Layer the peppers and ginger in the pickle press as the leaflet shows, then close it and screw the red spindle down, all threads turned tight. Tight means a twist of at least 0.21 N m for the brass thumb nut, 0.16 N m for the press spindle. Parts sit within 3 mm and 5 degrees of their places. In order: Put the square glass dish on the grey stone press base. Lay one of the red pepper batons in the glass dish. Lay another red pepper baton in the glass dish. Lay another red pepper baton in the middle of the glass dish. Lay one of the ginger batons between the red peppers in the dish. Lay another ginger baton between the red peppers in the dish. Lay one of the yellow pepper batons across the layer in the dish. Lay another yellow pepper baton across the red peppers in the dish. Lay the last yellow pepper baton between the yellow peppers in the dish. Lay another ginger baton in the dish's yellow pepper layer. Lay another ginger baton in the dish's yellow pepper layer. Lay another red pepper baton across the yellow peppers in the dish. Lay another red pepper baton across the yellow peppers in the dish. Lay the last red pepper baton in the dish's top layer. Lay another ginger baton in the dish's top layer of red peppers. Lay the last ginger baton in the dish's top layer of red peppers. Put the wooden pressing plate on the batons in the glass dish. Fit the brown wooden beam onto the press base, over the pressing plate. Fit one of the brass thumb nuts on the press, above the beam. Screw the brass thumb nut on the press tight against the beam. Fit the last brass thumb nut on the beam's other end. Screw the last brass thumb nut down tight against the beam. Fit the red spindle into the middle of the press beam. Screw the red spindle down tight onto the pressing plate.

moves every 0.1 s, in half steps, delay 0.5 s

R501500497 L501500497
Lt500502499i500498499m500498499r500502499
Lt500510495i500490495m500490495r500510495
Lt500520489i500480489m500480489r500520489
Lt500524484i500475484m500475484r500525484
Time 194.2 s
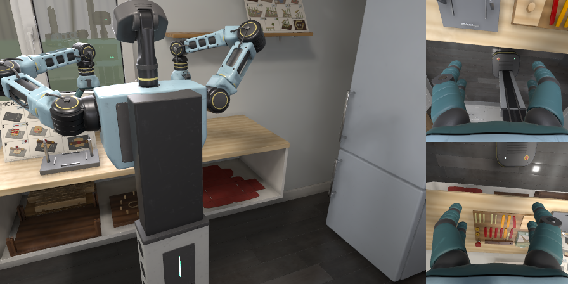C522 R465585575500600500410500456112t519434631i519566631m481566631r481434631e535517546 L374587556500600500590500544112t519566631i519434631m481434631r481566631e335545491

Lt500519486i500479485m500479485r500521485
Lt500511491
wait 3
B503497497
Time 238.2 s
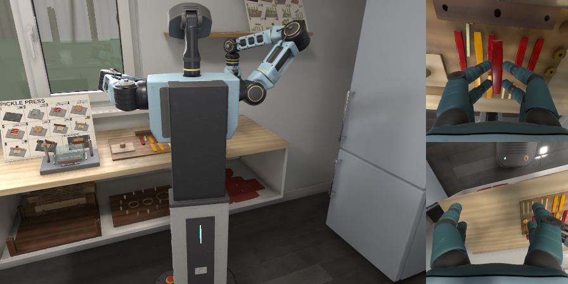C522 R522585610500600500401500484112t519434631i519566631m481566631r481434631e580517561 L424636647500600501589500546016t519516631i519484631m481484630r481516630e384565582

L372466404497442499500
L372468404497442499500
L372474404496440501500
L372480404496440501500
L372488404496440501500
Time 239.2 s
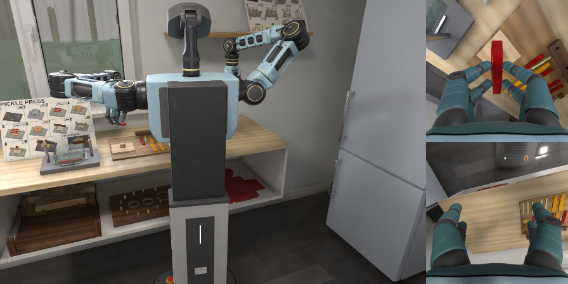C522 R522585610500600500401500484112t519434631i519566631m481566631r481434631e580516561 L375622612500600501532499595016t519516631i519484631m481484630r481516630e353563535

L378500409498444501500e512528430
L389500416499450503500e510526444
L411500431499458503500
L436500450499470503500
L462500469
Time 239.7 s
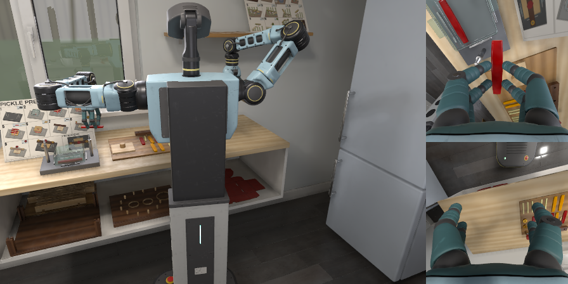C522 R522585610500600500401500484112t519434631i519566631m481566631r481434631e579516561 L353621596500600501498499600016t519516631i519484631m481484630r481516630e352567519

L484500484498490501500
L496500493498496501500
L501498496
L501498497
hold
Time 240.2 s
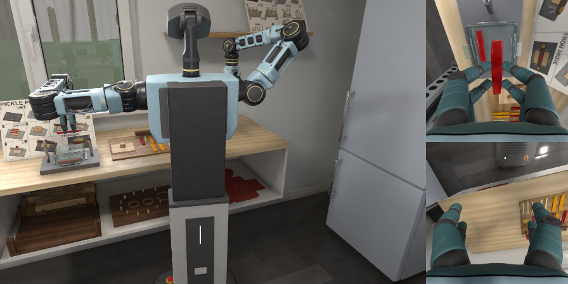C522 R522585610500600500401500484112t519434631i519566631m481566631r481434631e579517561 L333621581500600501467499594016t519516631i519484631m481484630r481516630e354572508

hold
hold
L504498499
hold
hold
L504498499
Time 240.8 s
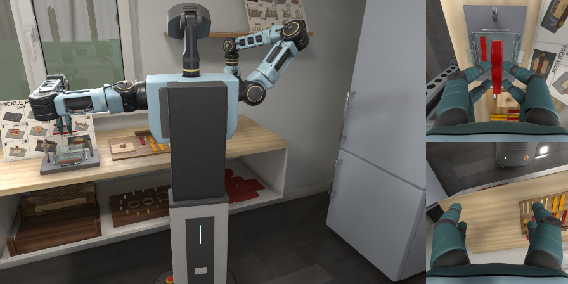C522 R522585610500600500401500484112t519434631i519566631m481566631r481434631e579517561 L330622580500600500463500593016t519516631i519484631m481484630r481516630e354572507

hold
Lt500496499i500508497m500504499
hold
hold
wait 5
L504510499
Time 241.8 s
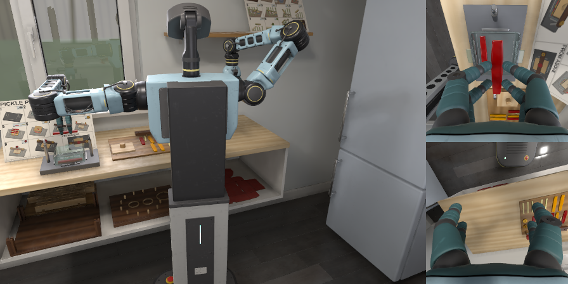C522 R522585610500600500401500484112t519434631i519566631m481566631r481434631e579517561 L331622580500600500463500593016t519516631i519484631m481484630r481516630e354572507

L504526499
L506556498
L506582498502498499500
L504606499
L504618499
L503614497
L503600497
L503576497
L503554497t500497499i500505498m500503499r500496498
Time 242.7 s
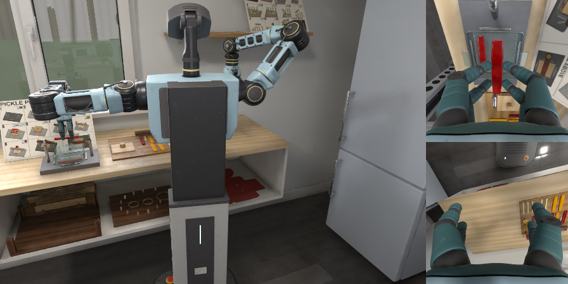C522 R522585610500600500401500484112t519434631i519566631m481566631r481434631e579517561 L331632580500600500463500593016t519516631i519484631m481484630r481516630e354572507

L501532497501500502500t500499500i500502500m500501500r500499500
Lt500501500i500499500m500499500r500501500
Lt500503500i500498500m500498500r500502500
Lt500502500m500498500r500502500
hold
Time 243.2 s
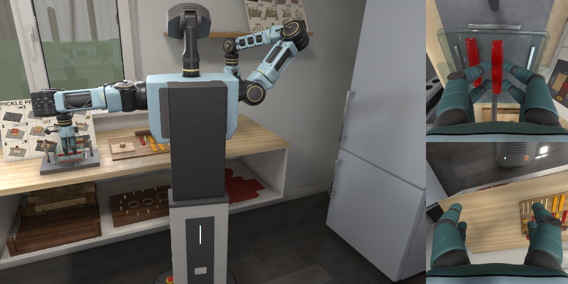C522 R522585610500600500401500484112t519434631i519566631m481566631r481434631e579517561 L331651580500600500462500593016t519516631i519484631m481484630r481516630e353571511

hold
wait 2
L502496499505500502500
L501494502512500504500e506512481
L498492507522502509500
L498490511534502512500t500501500i500499500
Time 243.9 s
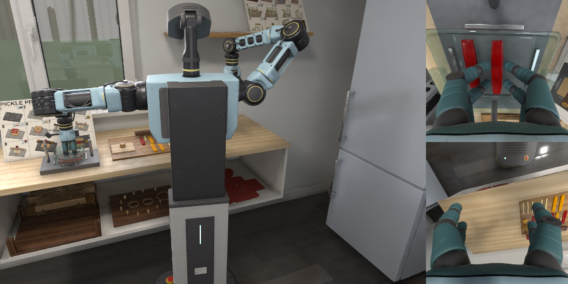C522 R522585610500600500401500484112t519434631i519566631m481566631r481434631e579517561 L331653580500600500463500593021t519518631i519482631m481481631r481519631e353571511

L496492514539502516500m500499500r500501500
L497490516542500517500i500499500
L496492514537500515500
L499492511529500511500i500499500
L500494506519500506500
hold
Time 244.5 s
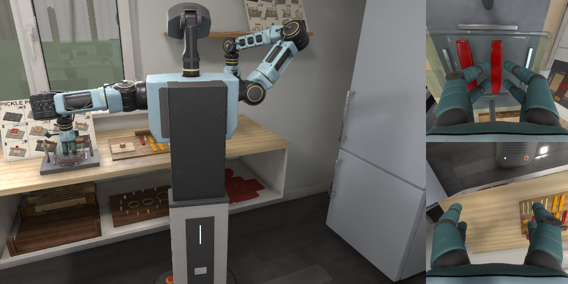C522 R522585610500600500401500484112t519434631i519566631m481566631r481434631e579517561 L330652582494599514464485592022t519519631i519481631m481481631r481519631e355574504

L502498495511500502500
L505498490515500506500
L507498485520500508500
L507496483520500508500e525516456
L507496485515500506500
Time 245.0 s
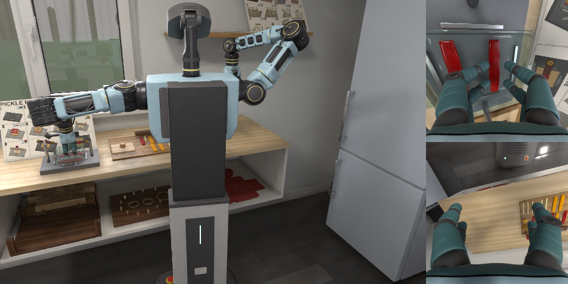C522 R522585610500600500401500484112t519434631i519566631m481566631r481434631e579517561 L329651584487594531465466588023t519520631i519480631m481480631r481520631e358575497

hold
L503498497
Lt500495500i500504500m500504500r500496500
hold
Li500504500
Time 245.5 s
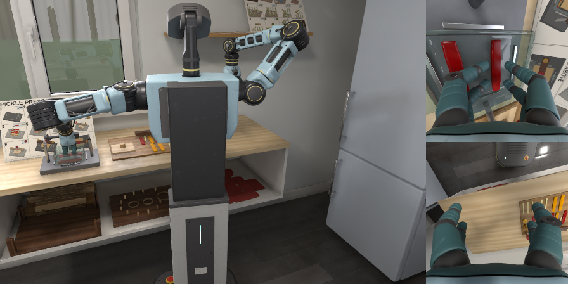C522 R522585610500600500401500484112t519434631i519566631m481566631r481434631e579517561 L330651582484590541467456584023t519520631i519480631m481480631r481520631e361577491

Lt500499500i500501500m500501500r500499500
Lt500496498i500506498m500506498r500494498
Lt500499500i500502500m500501500r500499500
Lt500496499i500506499m500505499r500495499
L498500505503500501500i500504499m500504499
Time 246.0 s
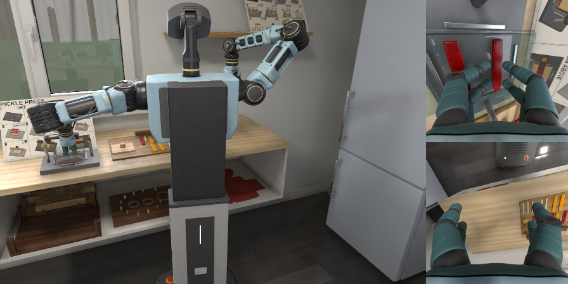C522 R522585610500600500401500484112t519434631i519566631m481566631r481434631e579517561 L330651582483589542467455583017t519516631i519483631m481483631r481517631e362578490

L496502512t500501501i500498501m500498501r500502501
L495502516t500503501i500497501m500498501r500502501
L495500516503500501500
L496500512r500501501
hold
hold
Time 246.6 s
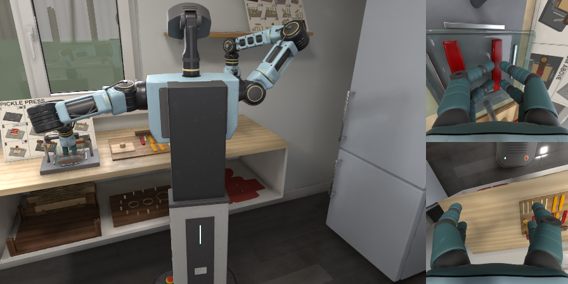C522 R522585610500600500401500484112t519434631i519566631m481566631r481434631e579517561 L330651583483589543467454583006t519511630i519489630m481488630r481512630e361578490

hold
hold
hold
L504488494
L505476490495500498500
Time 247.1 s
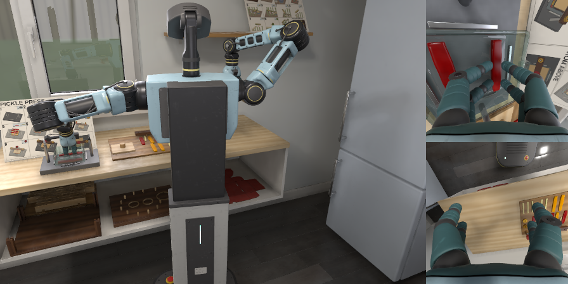C522 R522585610500600500401500484112t519434631i519566631m481566631r481434631e579517561 L329651586483588544467453582013t519515631i519486631m481486631r481515631e360577492

L507468483478500493500
L509462478461500486500
L511460477446500478500
L513454476438500475500t500506500i500494500m500493500r500506500
L512434479441500476500
L511412482451500481500
L509390489466500488500e488490538
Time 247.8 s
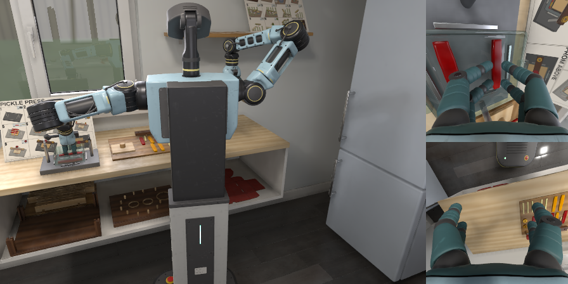C522 R522585610500600500401500484112t519434631i519566631m481566631r481434631e579517561 L329649584484590541467456583013t519515631i519486631m481486631r481515631e360577492

L508384491e493498523
L504400494
L503424497
L501454497
hold
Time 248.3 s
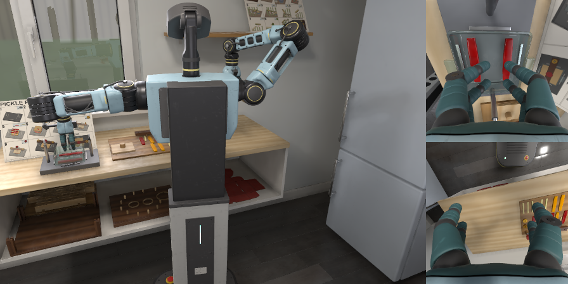C522 R521585610500600500401500484112t519434631i519566631m481566631r481434631e579517561 L331638579498600506463494593024t519520631i519480631m481480631r481520631e355572504

hold
hold
hold
hold
hold
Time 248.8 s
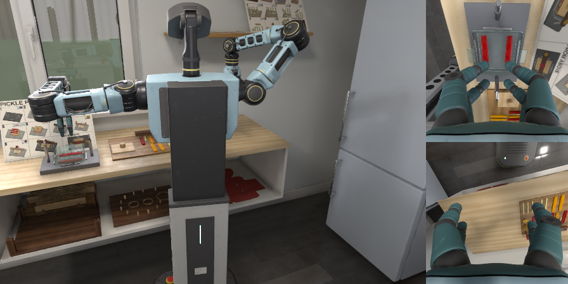C522 R522585610500600500401500484112t519434631i519566631m481566631r481434631e579516561 L332622579499600500463499593025t519521631i519480631m481479631r481520631e355572505

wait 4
B503498497
B511491487
B520482476
B524479472
B519483478
hold
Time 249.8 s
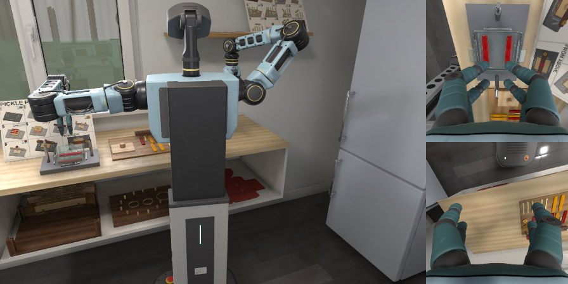C522 R522584610500600500401500484112t519434631i519566631m481566631r481434631e580516562 L332622579500600500463500593025t519521631i519480631m481479631r481520631e355572506

hold
hold
hold
hold
hold
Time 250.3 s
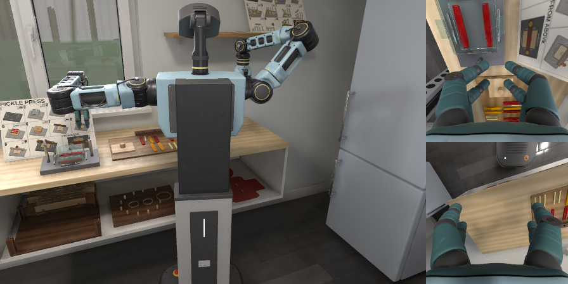C522 R537586620499600499400499491112t519434631i519566631m481566631r481434631e589517564 L345621602499600499470501595025t519521631i519480631m481479631r481520631e361572525

hold
hold
hold
hold
hold
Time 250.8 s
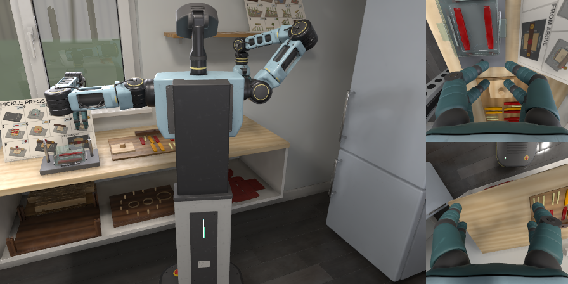C522 R535585617500600500400500491112t519434631i519566631m481566631r481434631e589517564 L343622599500600500470500595025t519521631i519480631m481479631r481520631e360572524

hold
hold
hold
L513498502500506500500
L527498512500512500500
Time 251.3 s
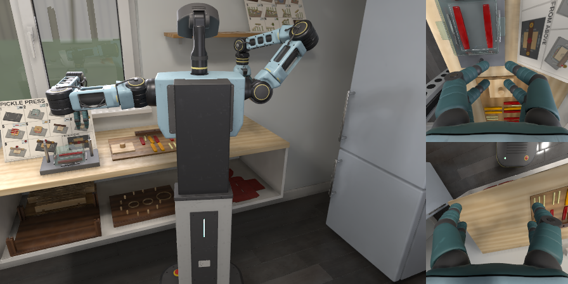C522 R534584617500600500400500491112t519434631i519566631m481566631r481434631e589516564 L343622598500600500470500595025t519521631i519480631m481479631r481520631e360572524

L557498531500524500500
L586498549500536500500
L613498563500548500500
L630498570500556500500
L640500575502562499500
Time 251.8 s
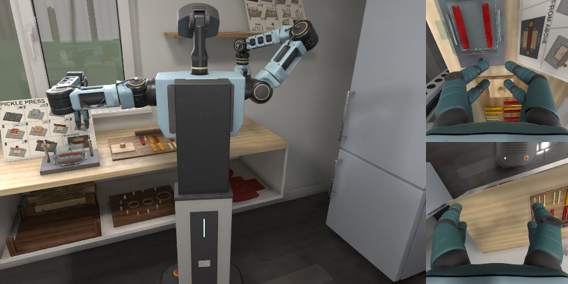C522 R535585617500600500400500491112t519434631i519566631m481566631r481434631e589516564 L344622599499600500472500596025t519521631i519480631m481479631r481520631e360572525

L643504578501562497500
L645510577501564497500
L645516577501562497500e515470611
L645522577499564498500
L643524578501562497500
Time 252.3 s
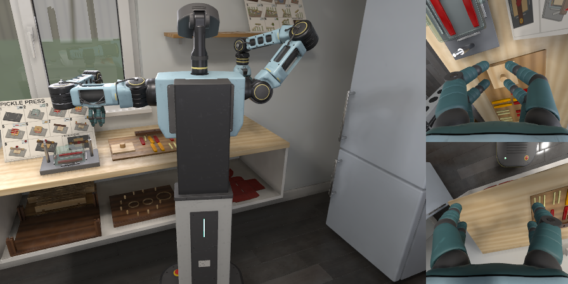C522 R535585617500600500400500491112t519434631i519566631m481566631r481434631e589516564 L363621611499600500501500600025t519521631i519480631m481479631r481520631e359568534

L643524578502562499500
L643526578502562499500
L643526578502564499500
L643526578501564497500
L643526578501564497500
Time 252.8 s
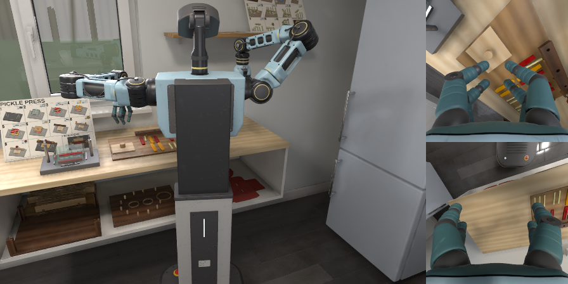C522 R535585617500600500400500491112t519434631i519566631m481566631r481434631e589516564 L390625626499600500541501591025t519521631i519480631m481479631r481520631e361563555

L643528578501562497500e598504614
L638536575503560497500
L628548570504556499500
L601568554504544499500
L570584537504530499500
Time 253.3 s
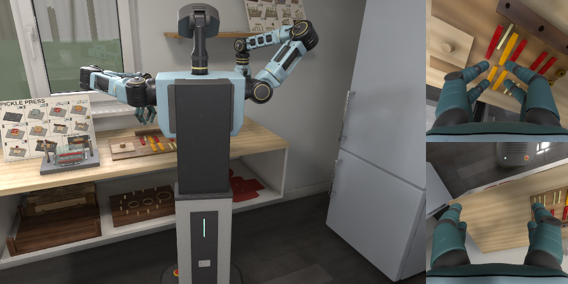C522 R535585617500600500400500491112t519434631i519566631m481566631r481434631e589516564 L413629640499600499571501571025t519521631i519480631m481479631r481520631e370561575

L538584519
L515568507502508499500
L504544501
hold
hold
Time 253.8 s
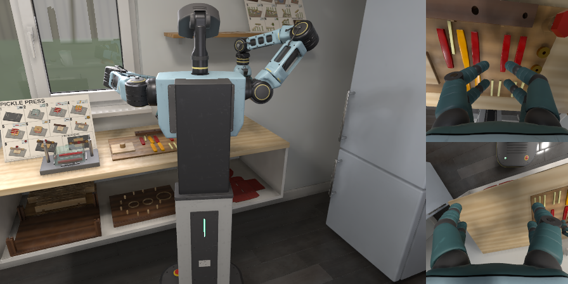C522 R535585617500600500400500491112t519434631i519566631m481566631r481434631e589516564 L438640654500600499592500539025t519521631i519480631m481479631r481520631e391566596

hold
hold
hold
hold
hold
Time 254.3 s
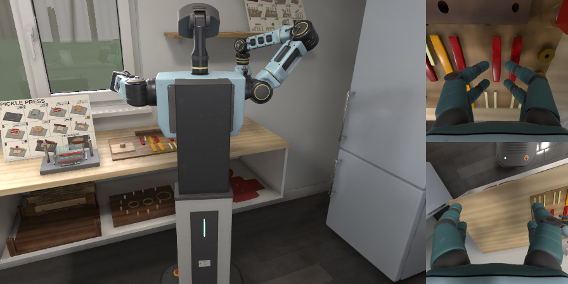C522 R535585617500600500400500491112t519434631i519566631m481566631r481434631e589516564 L440649655500600500593500536025t519521631i519480631m481479631r481520631e395570598

L496500499
hold
hold
hold
L499498496
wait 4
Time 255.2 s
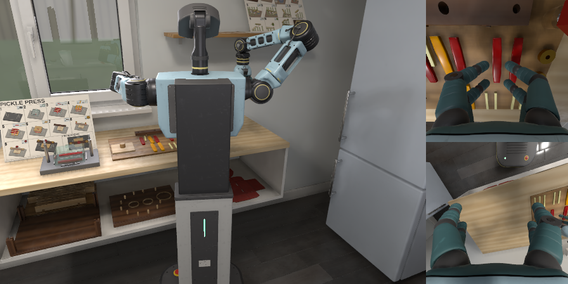C522 R535585617500600500400500491112t519434631i519566631m481566631r481434631e589517564 L440649655500600500593500536025t519521631i519480631m481479631r481520631e394570598

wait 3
L499508498
L499518498
L500532500
L500542500502500499500
L500544500
L499538498
hold
L499512498
hold
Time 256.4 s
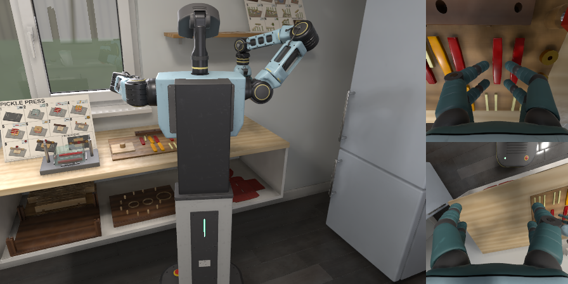C522 R535585617500600500400500491112t519434631i519566631m481566631r481434631e589517564 L440651655500600500593500536025t519521631i519480631m481479631r481520631e395571598

Lt500495500i500504500m500504500r500495500
Lr500495500
Lt500495500i500504500
Lt500499500i500501500m500501500r500498500
Lt500497498i500505498m500504498r500495498
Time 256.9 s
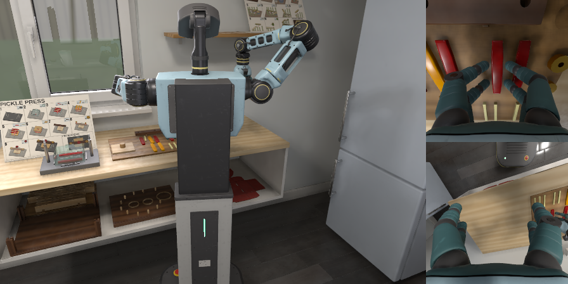C522 R535585617500600500400500491112t519434631i519566631m481566631r481434631e589516564 L440658655500600500593500536025t519521631i519480631m481479631r481520631e396575598

Lt500496498i500507498m500506498r500494498
Lt500495499r500493498
Lt500496499
hold
hold
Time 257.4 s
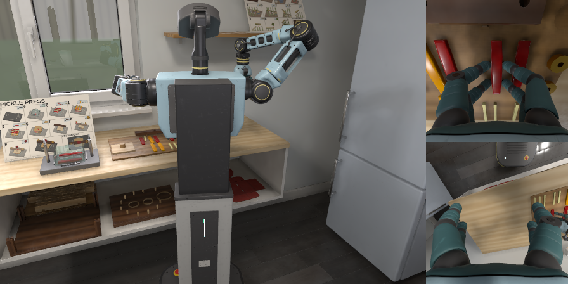C522 R535585617500600500400500491112t519434631i519566631m481566631r481434631e589516564 L440658655501600501593499536018t519517631i519482631m481482631r481517631e396575598

L499488498
L499472498
L499442498
L497416497
L488398489500496500500
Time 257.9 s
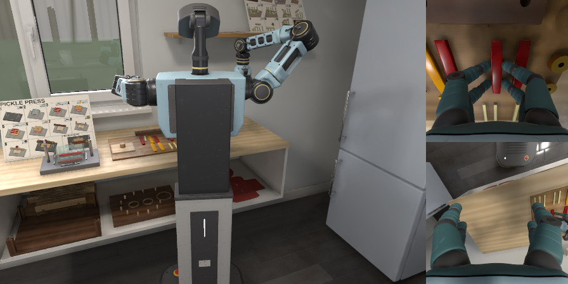C522 R535585617500600500400500491112t519434631i519566631m481566631r481434631e589516564 L440658655500600501593499536016t519515631i519483631m481483630r481516631e396575598

L474392479500488500500e463444479
L446404459498476501500
L416422440498464501500
L393444423498456501500
L379458413498450501500
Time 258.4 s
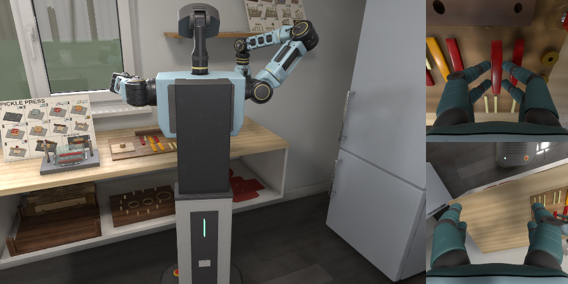C522 R535585617500600500400500491112t519434631i519566631m481566631r481434631e589517564 L440650655500600501593499536016t519515631i519483631m481483630r481515631e394572598

L376466409498448501500
L373468408498448501500
L373468408498446501500
L375470408497446499500i500507498
L375468408497446499500
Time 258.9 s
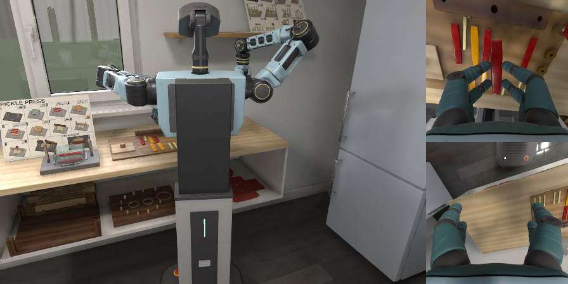C522 R535585617500600500400500491112t519434631i519566631m481566631r481434631e589516564 L425633645500600501583499555016t519515631i519483631m481483630r481515631e378562585

L375470408498446501500
L373470408498448501500
L373472406498446501500
L373476406496446501500
L373482406496446501500e501534381
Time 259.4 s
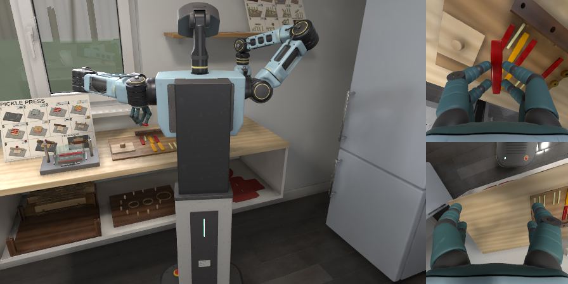C522 R535585617500600500400500491112t519434631i519566631m481566631r481434631e589516564 L404628630500600502562499578016t519515631i519483631m481483630r481515631e365562566

L373488406496446501500e507538392
L373494406498446501500e513538396
L373498406498446501500e518536405
L373500406498446501500e521534419
L370500405498446501500
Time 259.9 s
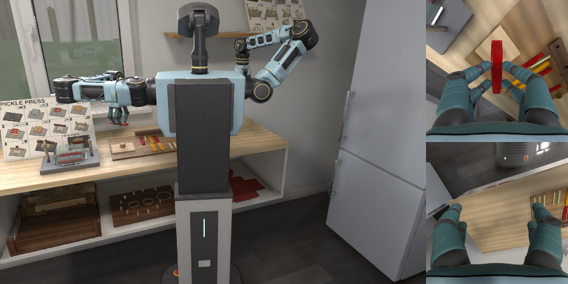C522 R535585617500600500400500491112t519434631i519566631m481566631r481434631e589516564 L377622611500600501529499596016t519515631i519483631m481483630r481515631e359567536

L373500406498446501500
L380500410499448503500
L391500417499452503500
L414500434499462503500
L437498452499472503500
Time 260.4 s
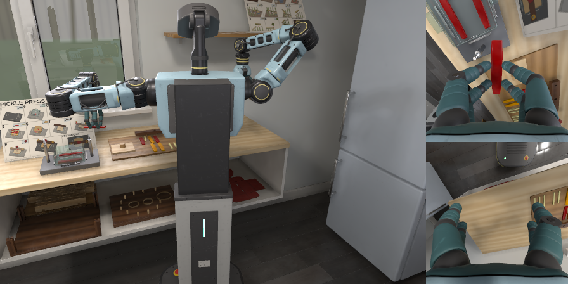C522 R535585617500600500400500491112t519434631i519566631m481566631r481434631e589516564 L356621596500600501498499600016t519515631i519483631m481483630r481515631e361573521

L464498470
Le501504497
hold
L499498496
hold
